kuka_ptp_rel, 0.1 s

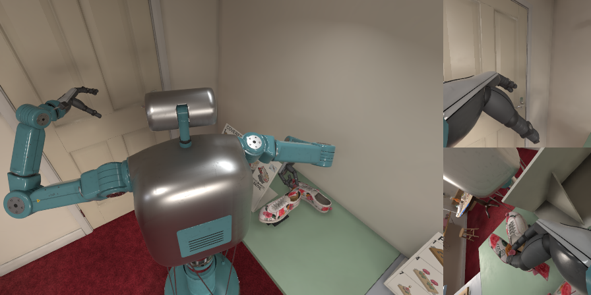R joints -60 70 36 97 101 -113 -37, 40 -493 178, -98 -1 -19, 12 76 -63, 6, tips 15 30 124, 16 58 125, 6 44 69. L joints 34 68 24 126 99 -68 52, 397 275 563, 28 -76 -59, -91 -2 -41, 96, tips 15 12 123, 21 -106 124, 4 -106 125. Torso joints 350. Base. Camera -525 97 1038, 71 -27 -65, -34 -94 2

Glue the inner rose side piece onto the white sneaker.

R: PTP_REL {A1 0.99, A2 1.31, A3 -2.30, A4 -0.81, A5 1.40, A6 1.62, A7 3.76}
R: GRIP(0.0)
